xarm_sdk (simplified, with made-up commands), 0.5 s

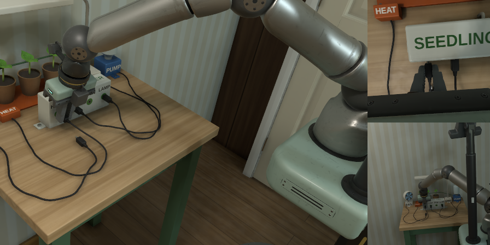R 576 454 829, 25 0 -97, 3 -100 0, 13. Camera -85 917 1390, 46 -69 -56, -74 -64 18
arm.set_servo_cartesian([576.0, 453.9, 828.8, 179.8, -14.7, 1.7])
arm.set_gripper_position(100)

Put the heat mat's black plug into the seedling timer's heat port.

arm.set_servo_cartesian([595.0, 454.8, 829.1, 179.9, -15.0, 1.6])
arm.set_gripper_position(0)
